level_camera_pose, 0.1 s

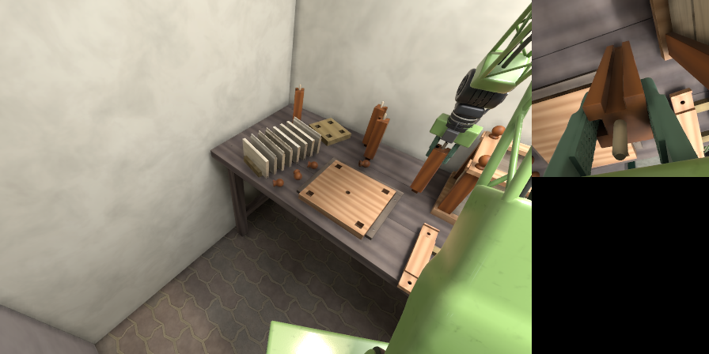R 566 535 612, 0 100 0, 69 0 -73, 41. Base. Camera 723, 0 71 70, 100 0 0
R641634403500600500569500427041 B500500500

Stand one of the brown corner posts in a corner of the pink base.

R636629400500600500569500428026
